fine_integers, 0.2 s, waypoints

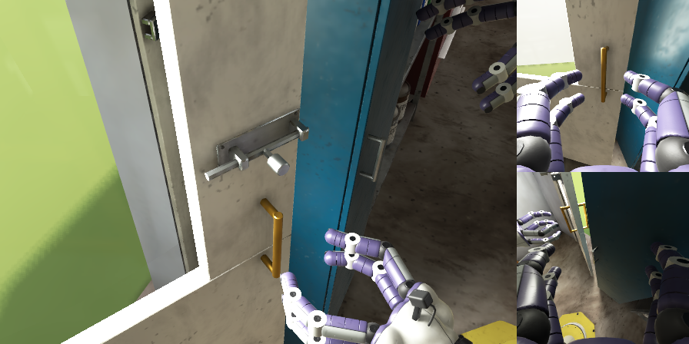R 525 -167 1218, 78 29 -55, 37 -93 3, 202, tips 29 -117 235, 29 116 235, -29 116 235, -29 -116 235. L 743 242 1033, 84 -54 -9, -54 -84 0, 89, tips 30 57 235, 29 -57 235, -29 -57 235, -29 57 234. Camera 752 697 1745, 13 -68 -72, -98 -18 -1
52528,-16694,121777,-25892,-5185,-14018,20170,2947,-11660,23465,2948,11636,23472,-2948,11636,23472,-2948,-11636,23472,74289,24187,103258,19889,-5881,18182,8912,2953,5747,23470,2948,-5725,23453,-2948,-5668,23479,-2948,5672,23430

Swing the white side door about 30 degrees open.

52546,-16707,121791,-25905,-5179,-14016,20170,2947,-11659,23465,2948,11634,23473,-2948,11634,23473,-2948,-11634,23473,74121,24296,103225,19902,-5908,18150,8965,2953,5717,23458,2948,-5744,23477,-2948,-5742,23483,-2948,5771,23402
